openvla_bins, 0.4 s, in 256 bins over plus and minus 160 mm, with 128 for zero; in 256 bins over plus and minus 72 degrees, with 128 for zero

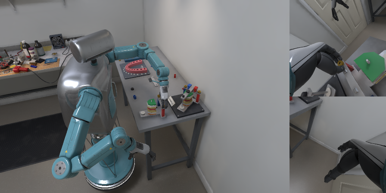R -18 317 944, -5 76 65, 100 1 7, 96, tips 15 -12 123, 21 106 124, 4 106 125. L 126 58 1233, 4 76 65, -15 -63 76, 18, tips 16 -29 124, 24 -62 125, 6 -63 125. Base. Camera 963, -4 -76 -65

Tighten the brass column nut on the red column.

128 128 128 128 128 128 255 128 128 128 128 128 128 128 128 128 128 128 128 129 144 141 2 128 123 127 127 130 128 128 131 127 128 128 128
